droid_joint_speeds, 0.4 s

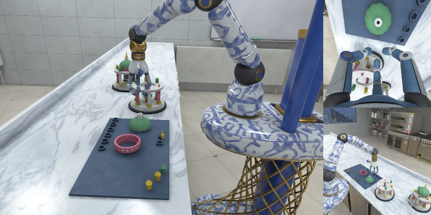R joints -29 36 -53 103 32 58 -19, 506 -93 160, 0 -2 -100, 95 -31 1, 29, tips 0 -22 147, 19 11 146, -20 11 147. Torso joints 581. Base. Camera 389 849 509, 1 -91 -41, -100 -2 2

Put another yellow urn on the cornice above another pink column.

[-0.59, -0.08, -0.02, 0.29, 0.02, -0.19, 0.43, 0.80, 0.000, 0.000, 0.000, 0.000, 0.000, 0.000, 0.000, 0.000, 0.000, 0.000, 0.000, 0.000, 0.000]
